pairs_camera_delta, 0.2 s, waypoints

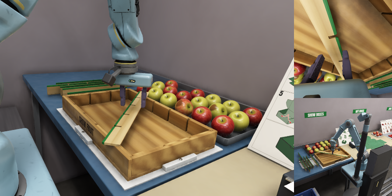R -66 10 664, -4 95 30, -99 -9 14, 50. Base. Camera 299, 8 -95 -30

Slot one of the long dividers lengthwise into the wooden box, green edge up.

position x=-3 y=-10 z=-3 rotation rx=-1.5 ry=+2.2 rz=-7.2 grip=-22 | base forward=+0 left=+0 turn_left=+0.0
